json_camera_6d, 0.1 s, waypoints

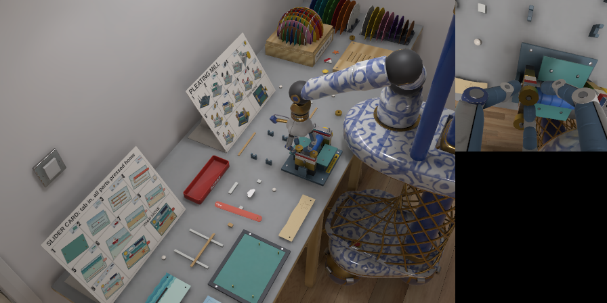R 253 -17 1571, 10 67 74, 75 -54 39, 32, tips 0 -25 147, 20 12 146, -22 10 146. Base. Camera 1290, -9 -67 -73
{"arm": {"position": [0.253, -0.017, 1.571], "rotation": [-0.655, -0.515, 0.553, 0.750, -0.535, 0.390], "gripper": 0.032, "thumb": [0.000, -0.025, 0.147], "index": [0.020, 0.012, 0.146], "middle": [-0.022, 0.010, 0.146]}, "base": [0.000, 0.000, 0.000]}

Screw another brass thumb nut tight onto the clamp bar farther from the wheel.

{"arm": {"position": [0.253, -0.018, 1.571], "rotation": [-0.988, -0.032, 0.153, 0.127, -0.740, 0.660], "gripper": 0.034, "thumb": [0.000, -0.026, 0.147], "index": [0.022, 0.012, 0.147], "middle": [-0.022, 0.012, 0.147]}, "base": [0.000, 0.000, 0.000]}
